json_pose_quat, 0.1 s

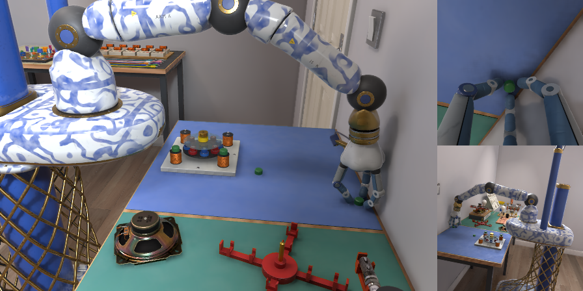R 713 -45 18, 13 1 -99, 99 0 13, 30, tips 0 -23 146, 20 12 146, -20 11 147. Base. Camera 457 -748 471, -10 90 -44, 99 11 1
{"arm": {"position": [0.713, -0.045, 0.018], "rotation": [0.046, 0.705, 0.706, 0.050], "gripper": 0.030, "thumb": [0.000, -0.023, 0.146], "index": [0.020, 0.012, 0.146], "middle": [-0.020, 0.011, 0.147]}, "base": [0.000, 0.000, 0.000]}

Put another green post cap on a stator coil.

{"arm": {"gripper": 0.022, "thumb": [0.000, -0.019, 0.146], "index": [0.016, 0.010, 0.145], "middle": [-0.015, 0.009, 0.146]}}
